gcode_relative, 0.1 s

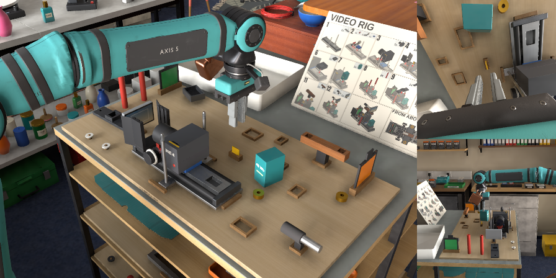R 638 -292 130, 0 1 -100, -96 30 0, 18. Base. Camera -151 -637 665, 73 39 -57, 47 -88 -1

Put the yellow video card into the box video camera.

G91 G1 X-0.2 Y0.2 Z-12.3
